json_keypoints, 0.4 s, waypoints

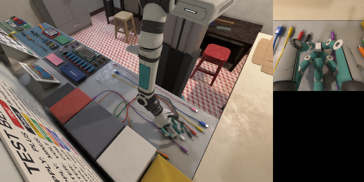R 434 369 13, -10 81 -58, 64 -40 -66, 24, tips 0 -29 146, 28 -9 147, 6 7 146, 12 -17 93, -8 -4 146. Base. Camera 717 393 669, -40 -44 -80, -72 70 -3
{"arm": {"points": [445.4, 272.1, 83.0, 419.7, 377.6, 27.5, 447.7, 360.2, -1.3], "thumb": [0.0, -28.7, 146.3], "index": [27.8, -8.9, 147.0], "middle": [6.1, 7.4, 145.6], "ring": [12.5, -17.4, 92.7], "little": [-8.5, -3.7, 146.1]}, "base": [0.0, 0.0, 0.000]}

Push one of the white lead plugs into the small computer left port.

{"arm": {"points": [445.2, 272.3, 83.0, 419.7, 377.6, 26.9, 447.2, 360.5, -1.2], "thumb": [0.0, -28.8, 146.3], "index": [28.1, -9.0, 147.4], "middle": [0.6, 7.8, 144.7], "ring": [12.3, -17.3, 93.2], "little": [-7.7, 2.0, 145.3]}, "base": [0.1, 0.1, 0.000]}
